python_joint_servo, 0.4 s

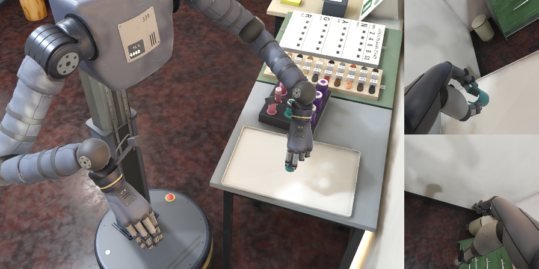R joints -10 41 5 136 31 -84 25, 405 -304 283, 0 0 -100, 100 0 0, 96, tips 15 -12 123, 21 106 124, 4 106 125, -13 107 122, -28 104 102. L joints 18 42 -33 88 70 -54 -45, 493 240 113, 0 1 -100, -53 85 0, 28, tips 15 -24 124, 24 -66 125, 6 -66 125, -10 -40 61, -21 -39 56. Torso joints 915. Base. Camera 946 -647 1234, -48 50 -72, 74 67 -3
right.servo_j([-0.174, 0.707, 0.090, 2.381, 0.536, -1.472, 0.440])
right.gripper.move(0.096)
right.move_thumb(0.015, -0.012, 0.123)
right.move_index(0.021, 0.106, 0.124)
right.move_middle(0.004, 0.106, 0.125)
right.move_ring(-0.013, 0.107, 0.122)
right.move_little(-0.028, 0.104, 0.102)
left.servo_j([0.307, 0.739, -0.578, 1.534, 1.225, -0.947, -0.793])
left.gripper.move(0.028)
left.move_thumb(0.015, -0.024, 0.124)
left.move_index(0.024, -0.066, 0.125)
left.move_middle(0.006, -0.066, 0.125)
left.move_ring(-0.010, -0.040, 0.061)
left.move_little(-0.021, -0.039, 0.056)
torso.move(0.915)
base.move(0.000, 0.000, 0.000)

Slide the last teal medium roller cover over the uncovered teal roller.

right.servo_j([-0.174, 0.707, 0.090, 2.381, 0.535, -1.471, 0.440])
left.servo_j([0.007, 0.991, -0.393, 1.751, 1.249, -0.783, -0.565])
left.gripper.move(0.013)
left.move_thumb(0.018, -0.053, 0.114)
left.move_index(0.021, -0.051, 0.120)
left.move_middle(0.006, -0.053, 0.119)
left.move_ring(-0.010, -0.041, 0.058)
left.move_little(-0.021, -0.040, 0.053)
